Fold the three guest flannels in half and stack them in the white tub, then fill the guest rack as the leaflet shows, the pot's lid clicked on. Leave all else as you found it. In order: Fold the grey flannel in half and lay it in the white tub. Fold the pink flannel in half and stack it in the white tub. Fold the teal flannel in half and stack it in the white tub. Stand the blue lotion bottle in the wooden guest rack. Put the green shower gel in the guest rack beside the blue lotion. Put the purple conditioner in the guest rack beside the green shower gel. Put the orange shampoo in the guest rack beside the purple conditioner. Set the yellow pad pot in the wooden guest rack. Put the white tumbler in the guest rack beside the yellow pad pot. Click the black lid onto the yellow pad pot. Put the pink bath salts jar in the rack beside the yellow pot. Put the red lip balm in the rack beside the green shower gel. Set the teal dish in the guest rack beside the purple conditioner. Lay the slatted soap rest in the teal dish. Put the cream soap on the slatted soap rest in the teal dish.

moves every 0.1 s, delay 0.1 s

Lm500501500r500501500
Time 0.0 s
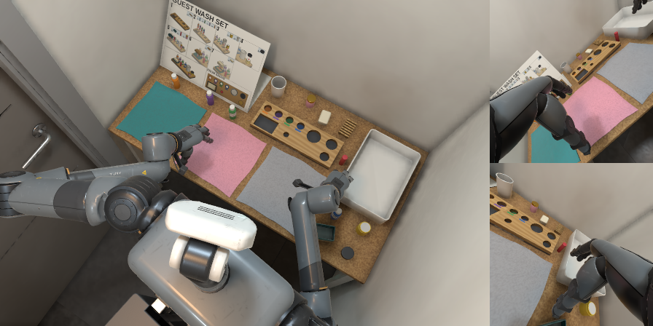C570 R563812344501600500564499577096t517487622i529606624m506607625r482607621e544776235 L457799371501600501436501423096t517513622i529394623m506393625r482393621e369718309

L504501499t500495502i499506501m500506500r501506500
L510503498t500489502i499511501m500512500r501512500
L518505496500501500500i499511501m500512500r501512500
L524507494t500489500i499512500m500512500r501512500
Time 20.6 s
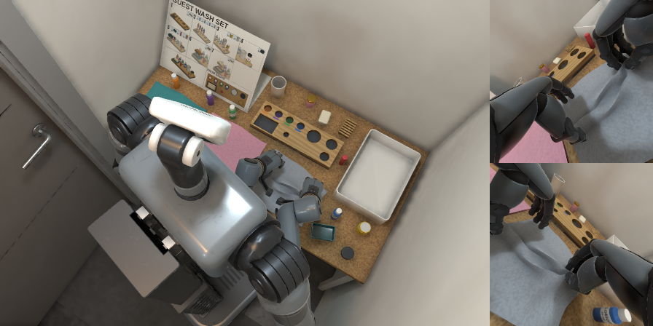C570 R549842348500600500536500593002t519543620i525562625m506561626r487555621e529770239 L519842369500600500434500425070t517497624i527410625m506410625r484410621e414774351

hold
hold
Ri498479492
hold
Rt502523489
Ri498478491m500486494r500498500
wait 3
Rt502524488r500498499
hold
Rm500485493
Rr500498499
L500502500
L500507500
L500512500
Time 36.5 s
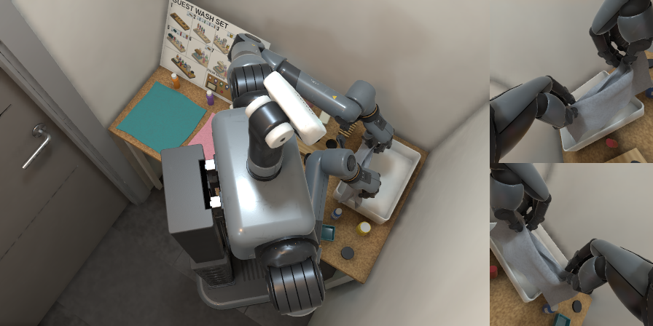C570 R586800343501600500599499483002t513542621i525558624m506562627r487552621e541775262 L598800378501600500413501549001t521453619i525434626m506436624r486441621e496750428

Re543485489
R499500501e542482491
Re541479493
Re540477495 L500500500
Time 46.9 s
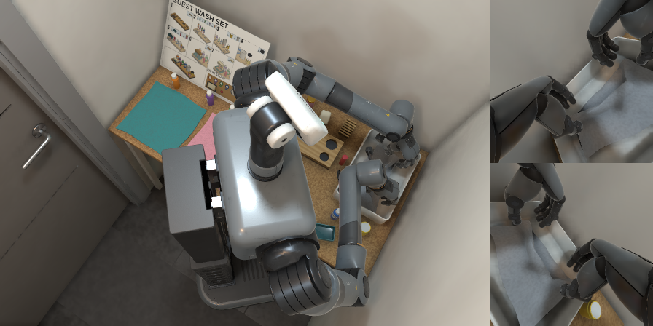C570 R608829347486599503598514484036t517520623i526573624m506573624r485573621e561766264 L628829380490599509425487565036t517480624i526427625m506427625r485426620e533756414

R494477500499500498500 L495477501499500499500
R492477500500500498500e503498495 L494477501499500499500
R492478500500500498500 L492478501498500499500
R492478500499500498500 L492478501498500499500
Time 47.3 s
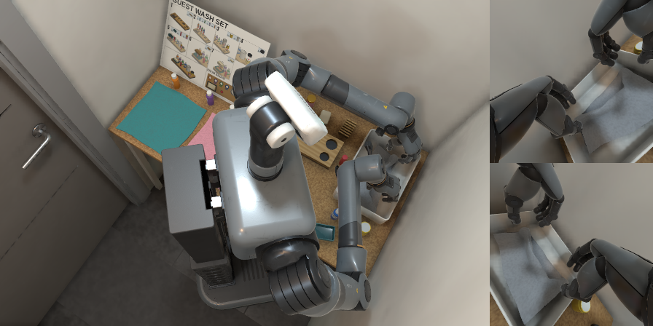C570 R606820347489599503598511484036t517520623i526573624m506573624r485573621e562766262 L626820380492599508425489565036t517480624i526427625m506427625r485426620e529754417

R492478500499500498500 L492478502499500498500
R492481501 L493481502499500499500
R493484501500500499500 L494484501499500499500
R496488500500500499500 L496488500
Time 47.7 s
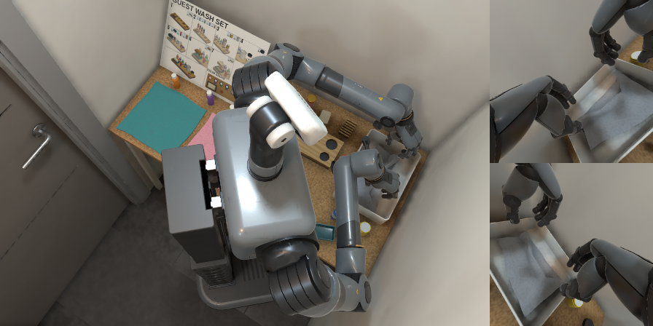C570 R602810348492600502598508484036t517520623i526573624m506573624r485573621e562766262 L622810381495600506425492566036t517480624i526427625m506427625r485426620e524752423

R498492499499500499500 L497492500499500500500
R499496500
hold
hold
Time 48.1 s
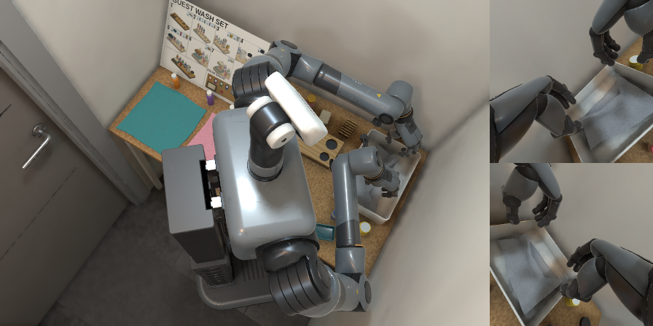C570 R602808347493600501598507484036t517520623i526573624m506573624r485573621e562766262 L621808381495600505425493566036t517480624i526427625m506427625r485426620e523751423

hold
R501504501i500501500r500498500
R502509502t500507499i500497500m500498500
R503514503t499501500i500499500
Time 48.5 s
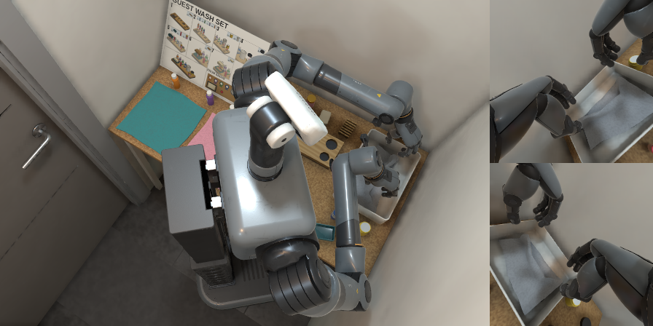C570 R602810348493600501598507484035t517522623i526573624m506573624r485572621e562766263 L621808381495600505425493566036t517480624i526427625m506427625r485426620e523751423

R504518505500501499500t500506500i500497500
R505521506t501515497i499492499m500495499e501500507
R506523506t500501500i500499500m500499500e501499508
R506524506501501500500t500495501m500501501e499500508
